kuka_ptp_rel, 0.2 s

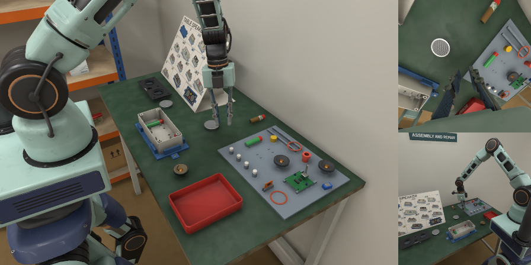R joints 0 48 28 103 -45 45 0, 496 130 92, 2 -18 -98, 83 -54 12, 26. Torso joints 413. Base. Camera 119 -537 635, 31 72 -62, 91 -42 -3

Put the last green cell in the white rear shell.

PTP_REL {A1 -1.07, A2 1.81, A3 -4.52, A4 -4.76, A5 2.34, A6 0.60, A7 13.08}
SET_torso({t1 1.2})
